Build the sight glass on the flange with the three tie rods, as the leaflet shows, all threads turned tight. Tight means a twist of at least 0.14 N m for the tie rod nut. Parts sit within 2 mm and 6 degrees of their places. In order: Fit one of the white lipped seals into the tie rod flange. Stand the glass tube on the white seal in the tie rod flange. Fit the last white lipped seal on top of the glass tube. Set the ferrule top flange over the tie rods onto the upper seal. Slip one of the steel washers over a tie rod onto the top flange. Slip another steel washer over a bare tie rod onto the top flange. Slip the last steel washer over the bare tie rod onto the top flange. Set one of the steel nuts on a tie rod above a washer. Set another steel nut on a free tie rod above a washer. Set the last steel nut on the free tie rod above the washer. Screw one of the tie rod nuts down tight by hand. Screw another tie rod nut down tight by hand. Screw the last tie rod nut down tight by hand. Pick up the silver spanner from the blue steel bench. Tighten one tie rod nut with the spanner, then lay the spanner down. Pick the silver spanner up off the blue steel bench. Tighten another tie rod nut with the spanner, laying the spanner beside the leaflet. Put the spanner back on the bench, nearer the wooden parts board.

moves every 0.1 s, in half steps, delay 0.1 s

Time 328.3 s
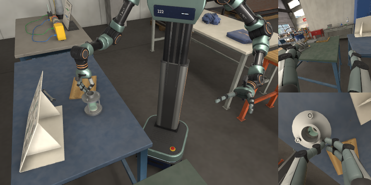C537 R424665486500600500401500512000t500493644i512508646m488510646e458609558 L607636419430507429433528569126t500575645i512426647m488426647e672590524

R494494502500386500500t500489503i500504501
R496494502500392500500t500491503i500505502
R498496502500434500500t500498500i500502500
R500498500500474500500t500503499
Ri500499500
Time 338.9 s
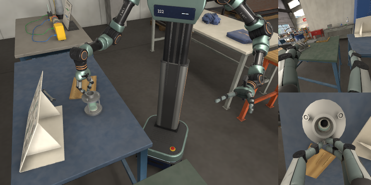C537 R423666486500600500421500439006t500488646i512511647m488510646e458609557 L607636419430507429433528569126t500575645i512426647m488426647e672590524

R504504502500616500500t500505500i500495499
R504504502500616500500t500505499i500493498
R502498502500572500500t500504497i500492497
R500492502500514500500
R496490504500454500500
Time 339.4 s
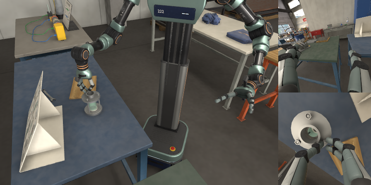C537 R424666486500600500404500527004t500490647i512511648m488510646e459610558 L607636419430507429433528569126t500575645i512426647m488426647e672590524

R496494504500412500500t500498500i500500499
R496494502500392500500t500495501i500503500
R496494500500384500500t500493501i500505500
R496494500500410502500t500497500i500503500
R498496500500454500500t500501500i500500501
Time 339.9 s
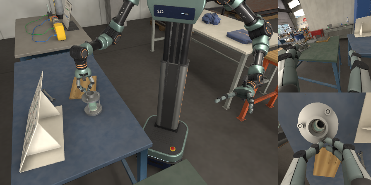C537 R423664486500600500407500464004t500489645i512509646m488510646e458609558 L607636419430507429433528569126t500575645i512426647m488426647e672590524

Ri500499500
Ri500498500
Rt500501500
Rt500501500
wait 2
R500480500498488500500
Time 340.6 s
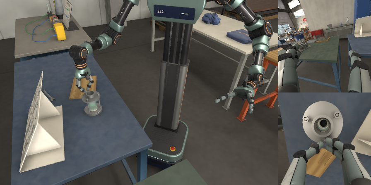C537 R423664486500600500422500437004t500489646i512510647m488510646e457609557 L607636419430507429433528569126t500575645i512426647m488426647e672590524

R500462494498472502500
R501462484500442502500
R502472474500414500500
R504482466500396500500
R506490464500390502500
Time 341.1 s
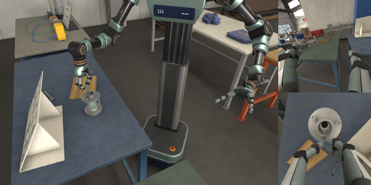C537 R423657482500600499453499412003t500489646i512510646m488510646e457608554 L607636419430507429433528569126t500575645i512426647m488426647e672590524

R508494464500388502500
R508498464500386500500
R510502465500386500500
R510508465500386502500
R512516467500392502500
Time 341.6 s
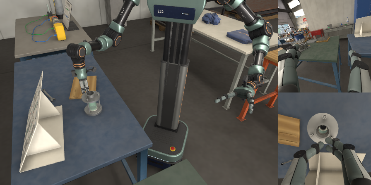C537 R425657472500600499551499414003t500489646i512510646m488510646e460607543 L607636419430507429433528569126t500575645i512426647m488426647e672590524

R510522471500404502500
R507522484500442500500
R502518496500478500500
R500512502
R500504502
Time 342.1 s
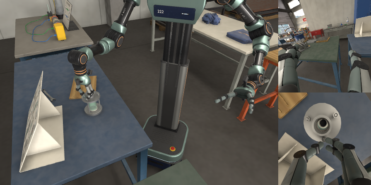C537 R427662466500600500593500464003t500489646i512510646m488510646e464606537 L607636419430507429433528569126t500575645i512426647m488426647e672590524

hold
hold
R500498502500498500500
hold
hold
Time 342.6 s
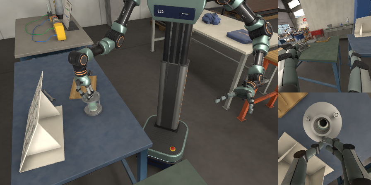C537 R427663466500600500594500465003t500489646i512510646m488510646e464606537 L607636419430507429433528569126t500575645i512426647m488426647e672590524

R500510502500468500500
R502520502500448500500
R500516502500500500500
R498508504498572500500
R496506506500608500500i500498500
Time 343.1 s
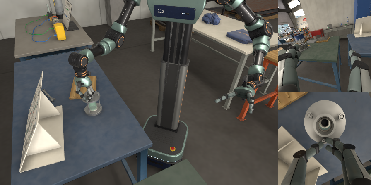C537 R427665465500600500598500479005t500489646i512511647m488510646e464606536 L607636419430507429433528569126t500575645i512426647m488426647e672590524

R495506508500614498500t500502499i500497500
R495504508500616498500t500503499i500496500
R497502508500614500500t500504499i500495499
R500496506500572500500t500504499i500493498
R502488504500512500500
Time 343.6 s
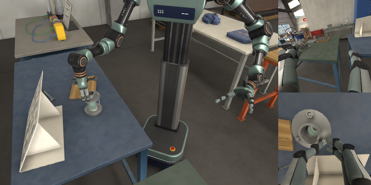C537 R426665466500600500534500406005t500488646i512511648m488510646e463606537 L607636419430507429433528569126t500575645i512426647m488426647e672590524

R502488502500452500500
R502494498500412500500t500499500i500500499
R504498498500392500500i500504500
R504498500500388500500i500505500
R504502500500392500500i500502500
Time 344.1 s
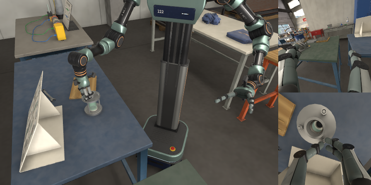C537 R427664466500600500572500430002t500490645i512508646m488510646e464606537 L607636419430507429433528569126t500575645i512426647m488426647e672590524

R504512500500404500500
R502514502500458500500i500499500
R500508504500538500500t500501500i500498500
R496504504500594500500i500496500
R496502506500612500500t500504500i500494500
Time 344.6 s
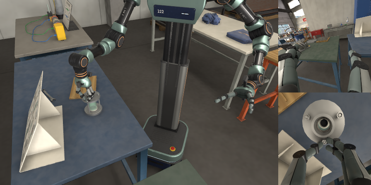C537 R427665466500600500596500470006t500488646i512512647m488510646e464606536 L607636419430507429433528569126t500575645i512426647m488426647e672590524

R495500508498616500500t500506499i500493499
R497500508498618500500t500507498i500491497
R497498508500598498500t500508497i500491496
R500490504500544498500t500509495i500490494
R502486502500480500500
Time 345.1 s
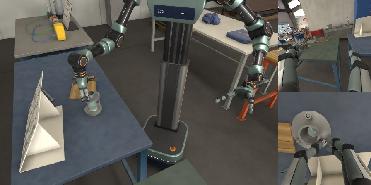C537 R426665467500600500524500403005t500489646i512511648m488510646e463606537 L607636419430507429433528569126t500575645i512426647m488426647e672590524

R502488498500428500500
R504496500500400500500t500495502i500503501
R504496498500388500500t500491504i500504503
R504500500500386500500t500489505i500507504
R504508500500400500500t500497501i500502501
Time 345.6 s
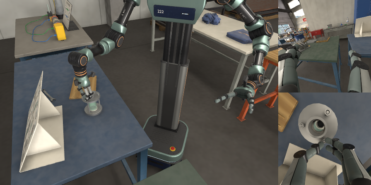C537 R427664466500600500585500447005t500488646i512510647m488510646e464606537 L607636419430507429433528569126t500575645i512426647m488426647e672590524

R504514500500426500500t500502499i500499499
R500510502498498500500t500504498
R496502504498572500500t500506498i500498499
R496500506500608500500t500508496i500496498
R496498506500612500500t500510496i500495498
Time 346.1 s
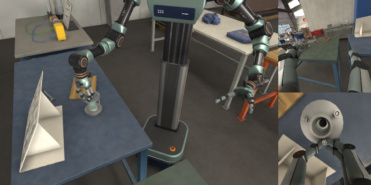C537 R427666466500600500588500452006t500487646i512512647m488510646e464606537 L607636419430507429433528569126t500575645i512426647m488426647e672590524

R498498506500614500500t500510495i500493496
R498496506500612500500t500511495i500491496
R500490504500570500500t500511496i500489496
R502482502498508500500
R502484498498452500500
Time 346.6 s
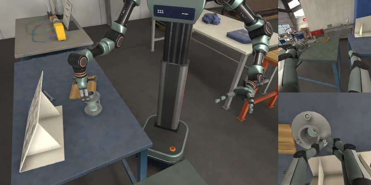C537 R426665467500600500525500403003t500491645i512512647m488510646e464606537 L607636419430507429433528569126t500575645i512426647m488426647e672590524

R504494498500410500500t500495502i500501501
R504496496500390500500t500490503i500502501
R504498498500384500500t500486504i500505502
R504504500500394500500t500495502i500502501
R504512502500408502500t500502500
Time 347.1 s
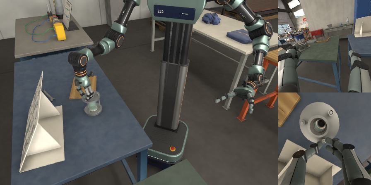C537 R427664466500600499585500447007t500486647i512510647m488510646e464606537 L607636419430507429433528569126t500575645i512426647m488426647e672590524

R502512502500460502500t500506498i500499499
R498506504500540500500i500498499
R496502504500594498500t500506497i500497498
R496500506500612500500t500508497i500495498
R496498506500612500500t500509496i500494497
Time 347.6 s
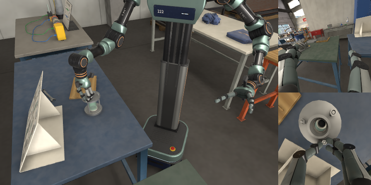C537 R427666466500600500582500443006t500487646i512511647m488510646e464606537 L607636419430507429433528569126t500575645i512426647m488426647e672590524

R497498508500614500500t500510495i500493497
R500494506500596500500t500511496i500492497
R500488504498542500500t500511496i500490497
R502484500498478500500
R502486498500428500500
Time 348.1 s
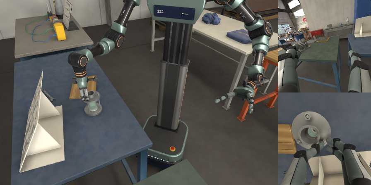C537 R426665467500600500524500403003t500491645i512512647m488510646e464606538 L607636419430507429433528569126t500575645i512426647m488426647e672590524

R504494496500398500500t500493502i500501500
R504494496500388500500t500488504i500502501
R504494500500392500500t500491503i500506501
R502494502500434500500t500498501i500503501
R500498502500476500500t500503499i500501500
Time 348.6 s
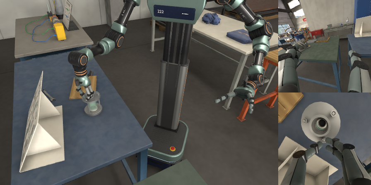C537 R427663466500600500592500460007t500486646i512511647m488510646e464606537 L607636419430507429433528569126t500575645i512426647m488426647e672590524

R500498502i500499499
Ri500498500
hold
Ri500499500
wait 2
R502510502500468500500
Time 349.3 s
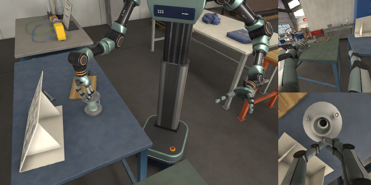C537 R427663466500600500593500464004t500489646i512509647m488510646e464606537 L607636419430507429433528569126t500575645i512426647m488426647e672590524

R502520502500450500500
R500516502500504500500
R498508504500572500500
R496506506500606500500t500501500
R496506506500614500500t500502500i500498500
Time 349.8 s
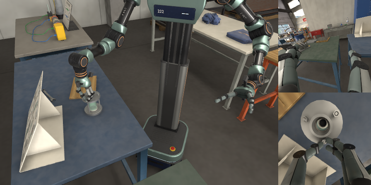C537 R427665466500600500587500451005t500488646i512511647m488510646e464606536 L607636419430507429433528569126t500575645i512426647m488426647e672590524

R497504508500616500500t500503500i500497500
R497502510500614498500t500505499i500495499
R500494506498572498500t500506498i500493498
R502488504500510500500
R502488500500452500500
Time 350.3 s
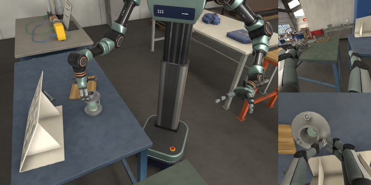C537 R426665467500600500524500403005t500489646i512512648m488510646e463606537 L607636419430507429433528569126t500575645i512426647m488426647e672590524

R502492498500412500500t500499500i500499499
R502498498500392500500i500503500
R504498500500386500500i500505500
R504502500500396500500i500503500
R504512500500406500500i500501500
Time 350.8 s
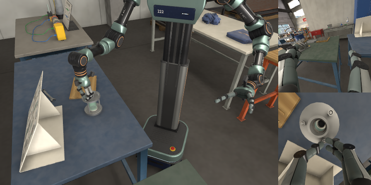C537 R427664466500600500584500446003t500490645i512510646m488510646e464606537 L607636419430507429433528569126t500575645i512426647m488426647e672590524

R502514500500458500500i500499500
R500508502498538500500i500498500
R498504506500594500500i500496500
R495502508500614500500t500503499i500494500
R495502508500618500500t500505498i500493499
